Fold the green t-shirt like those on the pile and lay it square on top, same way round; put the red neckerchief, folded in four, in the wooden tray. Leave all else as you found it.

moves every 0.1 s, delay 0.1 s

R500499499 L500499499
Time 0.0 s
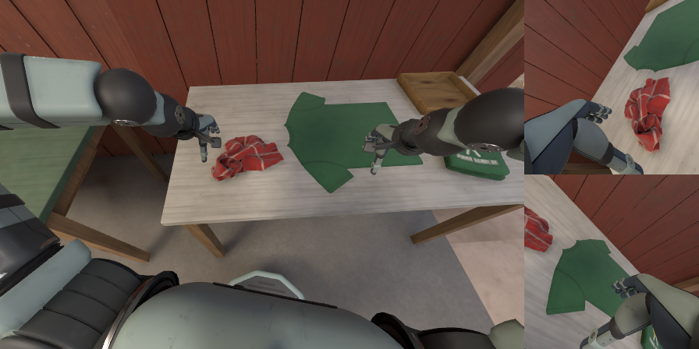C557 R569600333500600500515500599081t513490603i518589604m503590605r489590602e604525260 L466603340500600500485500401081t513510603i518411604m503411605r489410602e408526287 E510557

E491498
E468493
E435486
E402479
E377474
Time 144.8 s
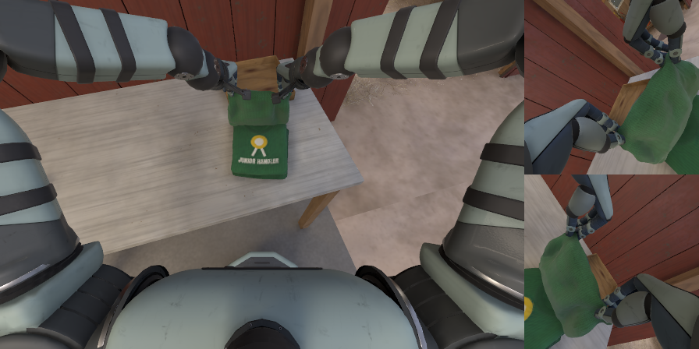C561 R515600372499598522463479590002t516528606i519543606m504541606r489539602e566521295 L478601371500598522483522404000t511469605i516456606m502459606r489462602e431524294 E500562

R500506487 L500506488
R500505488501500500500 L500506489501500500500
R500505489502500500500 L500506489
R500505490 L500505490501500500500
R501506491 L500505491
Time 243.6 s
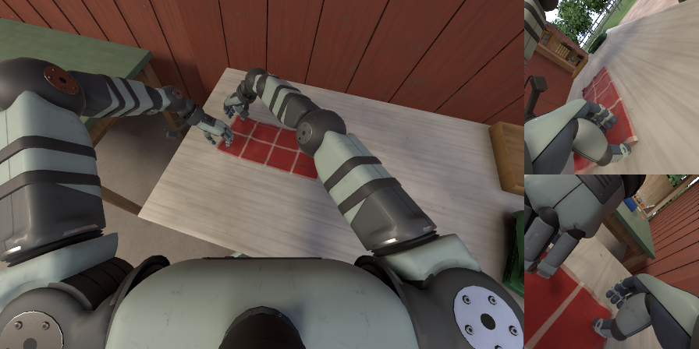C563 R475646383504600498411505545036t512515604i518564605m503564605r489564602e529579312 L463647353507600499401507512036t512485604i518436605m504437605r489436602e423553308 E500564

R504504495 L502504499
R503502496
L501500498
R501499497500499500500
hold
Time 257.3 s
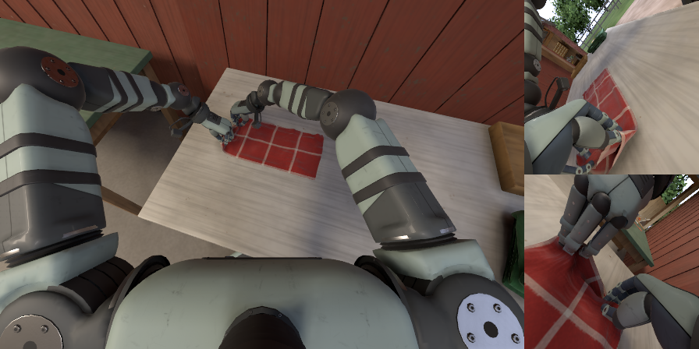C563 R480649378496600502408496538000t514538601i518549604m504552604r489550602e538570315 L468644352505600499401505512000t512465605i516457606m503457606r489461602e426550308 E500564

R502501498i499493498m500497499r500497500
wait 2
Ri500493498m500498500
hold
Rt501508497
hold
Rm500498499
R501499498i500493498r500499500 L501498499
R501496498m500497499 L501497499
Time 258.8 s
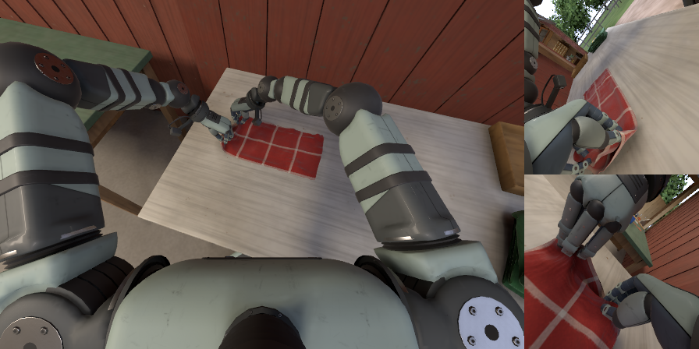C563 R480646378497600502408497539000t514538602i517549605m503549604r489546602e539566315 L468642352504600499401504511000t512465605i516457606m503457606r489461602e426548307 E500564

R501488500 L502492498
R502489500499500499500 L502492498500501501500
R502489499 L503492498
R502490499 L503493497
R502492499 L503493498
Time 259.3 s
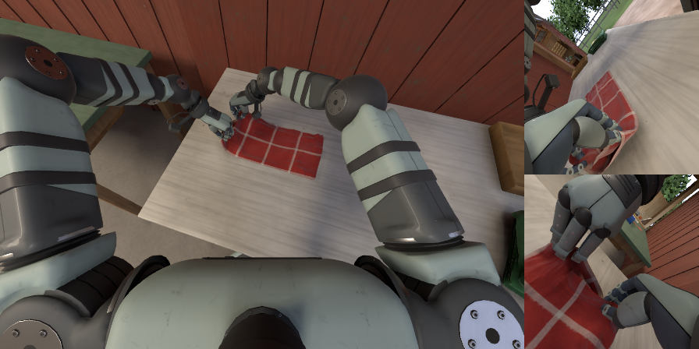C563 R481640379498600501408498539000t514538602i517549605m503549604r489546602e539562315 L468638352503600499401504513000t512465605i516457606m503457606r489461602e427545306 E500564

R501495499
L501498499
R501499498
hold
hold
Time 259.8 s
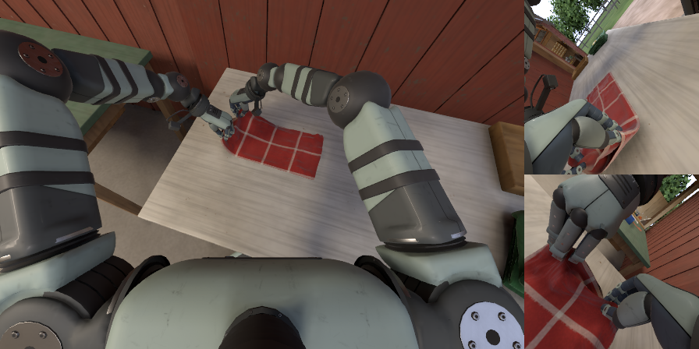C563 R481638379498600500408498539000t514538602i517549605m503549604r489546602e539561315 L469636351503600499401504513000t512465605i516457606m503457606r489461602e427544306 E500564

hold
R504496498 L503496497501501500500
R506493497 L506492496
R508492496 L508489496500501501500
R509492496500499499500 L509489495500501501500
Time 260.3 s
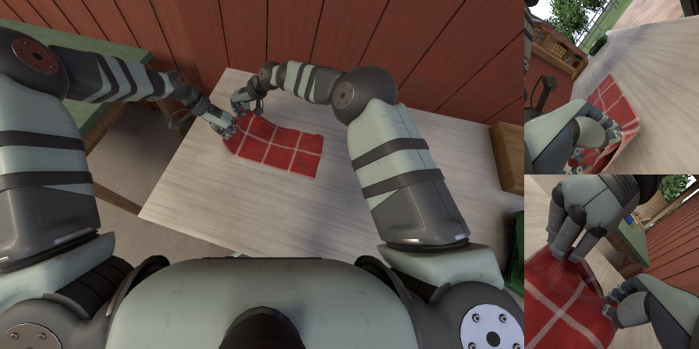C563 R482636378498600501408498539000t514538602i517549605m503549604r489546602e540559314 L470634351503600500401503514000t512465605i516457606m503457606r489461602e427542305 E500564

R510491497 L510489495
R510490496 L511488495500501500500
R511490496500499500500 L511487494500502501500
R512490496 L512487494
R513489495500499500500 L513487494500502500500
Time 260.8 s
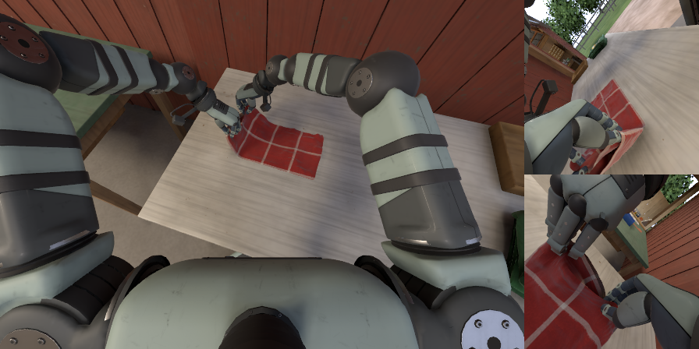C563 R488632377499600501407499537000t514538602i517549605m503549604r489546602e544553314 L476628349502600500401502516000t512465605i516457606m503457606r489461602e430537303 E500564

R513489495500499499500 L514487494500502500500
R513490495499499499500 L515487494501502501500
R514489494 L515487493
R516488494500498500500 L516487492500502500500
R516488494 L518486492500503500500
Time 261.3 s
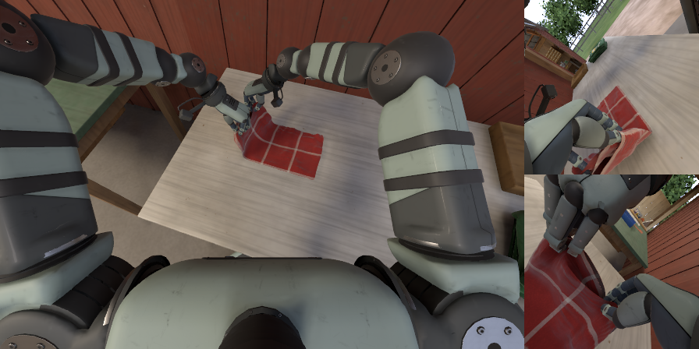C563 R495626375500600500406500535000t514538602i517549605m503549604r489546602e549546312 L483621346501600500402501519000t511465605i516457606m503457606r489461602e434532301 E500564

R516488494500498499500 L519486492500503501500
R517488494500498499500 L519486492500503501500
R518488493500498500500 L520487492500503500500
R518489493500498500500 L520488492500503500500
R518491494499498499500 L520491491500503500500
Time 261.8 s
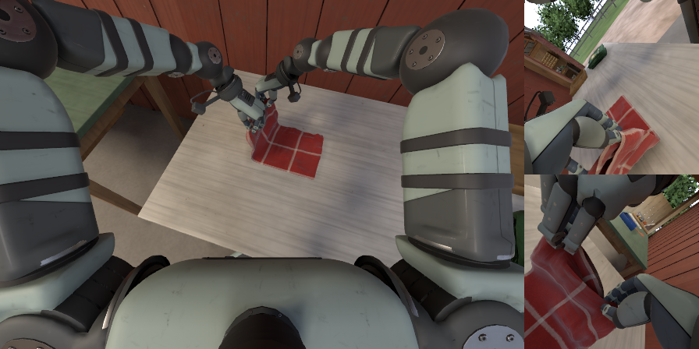C563 R504620372501600500405501532000t514538602i517549605m503549604r489546602e555539310 L494614343501600500403501525000t511465605i516457606m503457606r489461602e439528300 E500564

R518493494499498499500 L521493491500503500500
R518497493500498499500 L521497492
R518501493500498499500 L520501492501502500500
R517505493500498499500 L520505492501503500500
R517507494500498499500 L520509492500503500500
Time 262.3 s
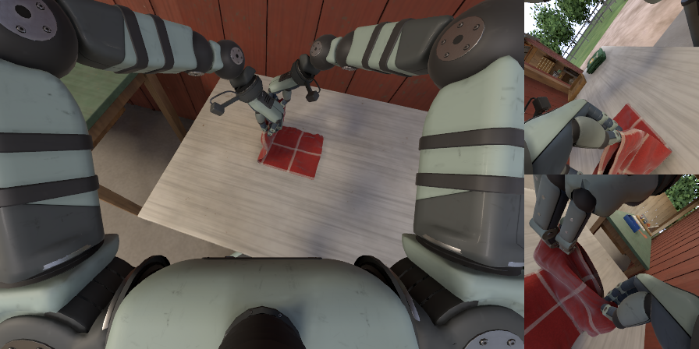C563 R514618370503600499404503528000t514538602i517549605m503549604r489546602e560536308 L505613339500600501405500530000t511465605i516457606m503457606r489461602e445527300 E500564

R517510494500498499500 L520512492500502500500
R517512493499498499500 L519514492500502500500
R516512493 L519515492500502500500
R515512494500499499500 L518515492500502500500
R514512494500498498500 L517514493500502500500
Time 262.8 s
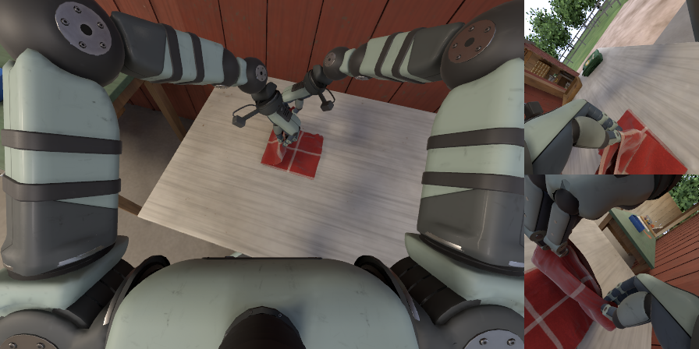C563 R523625367504600499403504525000t514538602i517549605m503549604r489546602e564536307 L516620335500600500406500534000t511465605i516457606m503457606r489461602e453531303 E500564

R513511494 L516514493500502500500
R513511495500499499500 L515514494500502500500
R512511495500499499500 L514514494501502499500
R511510495500499499500 L514514494
R510510495500499499500 L513514494500501500500
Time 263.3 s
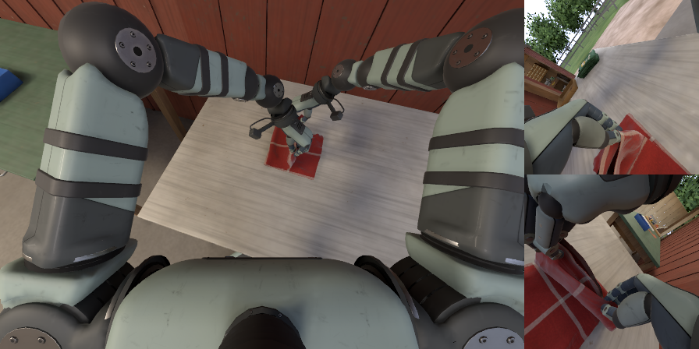C563 R531631365506600499403507522000t514538602i517549605m503549604r489546602e567538308 L525628333500600501407500538000t511465605i516457606m503457606r489461602e460537305 E500564

R509510495500499499500 L512514495500502500500
R509510496500499499500 L511513495
R508510496500499499500 L510513495500501500500
R508509496500499499500 L510513495500501500500
R507508496500499499500 L509512496
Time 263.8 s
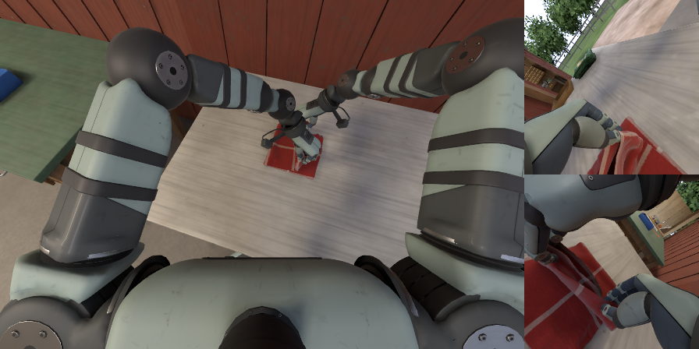C563 R536637363508600499402508521000t514538602i517549605m503549604r489546602e569541309 L532636331500600500408500540000t511465605i516457606m503457606r489461602e467544307 E500564

R506508496500499499500 L508511496500501500500
R506508497 L507510496
R505507497499500499500 L507510496
R504506497500499499500 L506509497501501499500
R504505497500499499500 L505508497
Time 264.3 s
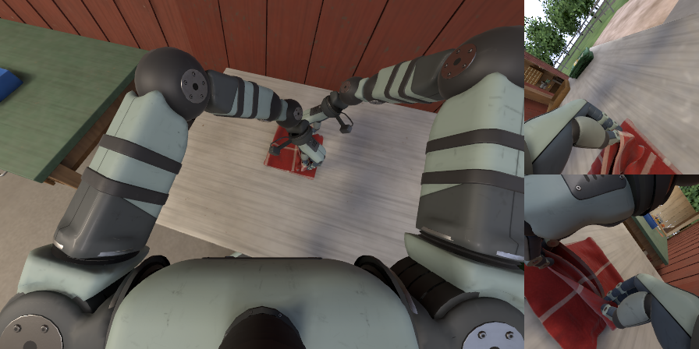C563 R540642362510600498402510519000t514538602i517549605m503549604r489546602e570543310 L536642329500600500409500541000t511465605i516457606m503457606r489461602e471549308 E500564

L503504498
R500500499 L500501499500500500500
hold
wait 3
R498499499 L498499498
R497499500
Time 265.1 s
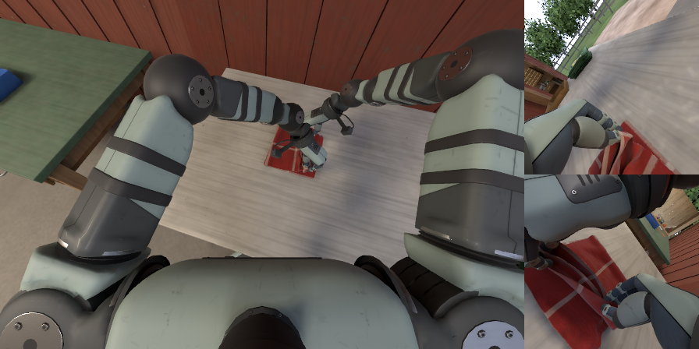C563 R541643361510599498402510519000t514538602i517549605m503549604r489546602e570544310 L537644329500600501409500542000t511465605i516457606m503457606r489461602e473552308 E500564

L498499499
hold
hold
hold
R499500499t501507497i500493498 L501499498
R499501499t500501500i500496499m500500501r500502500 L502499498499500500500
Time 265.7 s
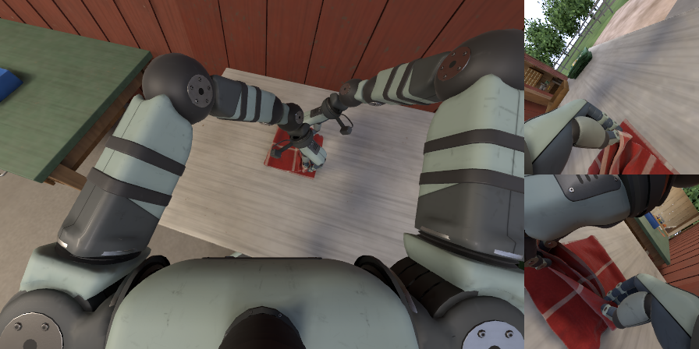C563 R540643362510599498402510519000t514538602i517549605m503549604r489546602e570545310 L537644329500600501409500542000t511465605i516457606m503457606r489461602e472551308 E500564

R499501499t499490502i500504500m500505501r500508500 L503500498
R498501499500502500500t499490502i500503500m500503501r500506500 L504501498
R498501499t499485503i500507501m500506501r500507500 L504501497
R498500499500502500500t500494502i500502501m500501501r500502500 L503500497
R497500500500503500500t500494500i500504500m500504500r500504500 L502500498e498505502
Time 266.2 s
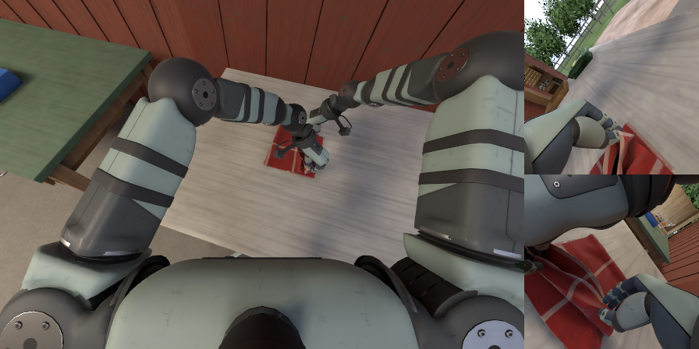C563 R540644362510599498403510520011t513528604i518552605m503553605r489553602e570545311 L539645328500600499409500542000t511465605i516457606m503457606r489461602e474553308 E500564

R497500500t500499500i500501500m500501500r500501500 L501500498e497506503
R497501499500502499500t500496500i500504500m500504500r500504500 L500500499e499504501
R498500499500502499500t500494500i500507500m500506500r500507500 L500500498e501504501
R498499499t500491500i500510500m500509500r500509500 Le500503501
Rt500489500i500511500m500511500r500510500
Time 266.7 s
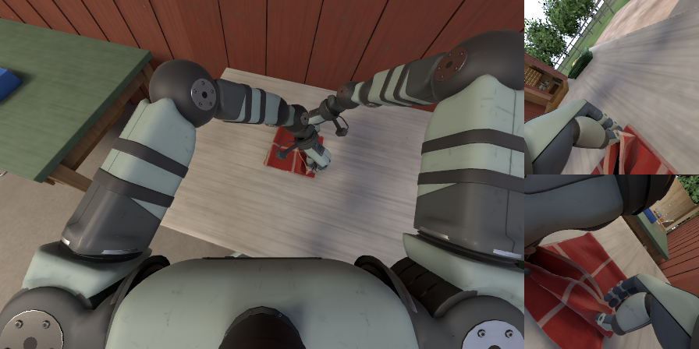C563 R539644362511599497404511525026t513520605i518559605m503559605r489559602e569545311 L541645328500600500409500542000t511465605i516457606m503457606r489461602e473554308 E500564

Rt500491500i500508500r500508500
hold
hold
hold
R500490499501501501500
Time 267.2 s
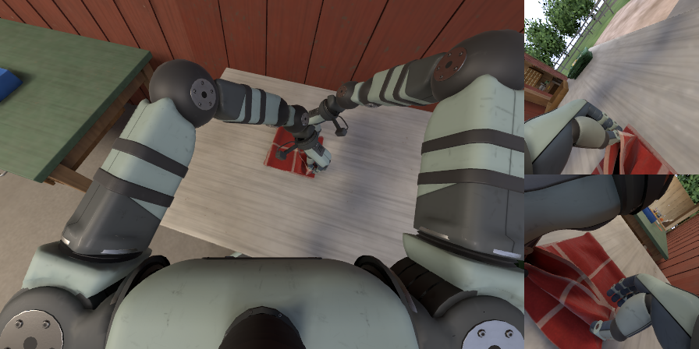C563 R539645362511599497404511525045t512510605i518568605m503568605r489569602e569545311 L541645328500600500409500542000t511465605i516457606m503457606r489461602e473554308 E500564

R501480498501501503500e509491494
R502477497501501503500e513489492
R505478496502503503500e513489491
R513480492502505503500
R522482486501507503500
